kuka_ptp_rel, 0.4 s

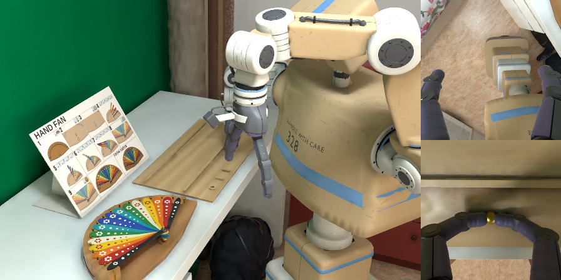R joints 85 133 -120 104 -54 -4 -160, -21 -612 733, 0 0 -100, -78 -62 0, 7, tips 0 -12 129, 0 12 130. L joints 163 0 -143 82 -57 77 -111, 373 167 1168, 0 0 -100, 0 -100 0, 126, tips 0 75 146, 0 -74 147. Torso joints 437. Base. Camera 812 906 1678, -39 -80 -46, -90 44 0

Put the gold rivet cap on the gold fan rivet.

R: PTP_REL {A1 -3.06, A2 0.80, A3 9.31, A4 12.43, A5 -7.06, A6 -2.44, A7 11.24}
R: GRIP(0.0)
L: PTP_REL {A1 0.13, A2 -0.21, A3 -0.30, A4 -0.27, A5 0.06, A6 0.36, A7 -0.21}
SET_torso({t1 -1.2})
